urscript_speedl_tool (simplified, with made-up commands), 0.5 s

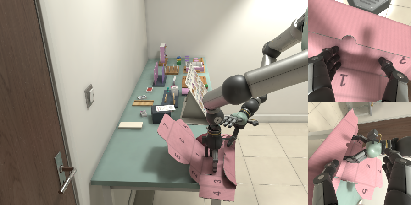R 319 705 1201, -66 29 -69, -22 -96 -20, 113, tips 0 -64 146, 23 68 147, 0 67 147, -23 68 147. L 234 794 1115, -1 100 1, -5 1 -100, 99, tips 0 58 145, 23 -58 146, 0 -58 146, -23 -56 147. Base. Camera 814, -2 40 92, 100 5 0

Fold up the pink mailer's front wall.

right: speedl(in_tool([0.049, 0.020, -0.042, -0.08, -0.03, 0.02]), a=5)
right: rq_move(4)
right: set_thumb([0.000, -0.010, -0.004])
right: set_index([0.000, 0.000, 0.000])
right: set_middle([0.000, 0.000, 0.000])
right: set_ring([0.000, 0.000, 0.000])
left: speedl(in_tool([-0.001, 0.000, 0.001, 0.00, 0.00, 0.00]), a=5)
left: rq_move(51)
left: set_thumb([0.000, 0.002, 0.000])
left: set_index([0.000, 0.000, 0.000])
left: set_middle([0.000, 0.000, 0.000])
left: set_ring([0.000, -0.002, -0.002])
set_base([0.000, 0.000, 0.000])
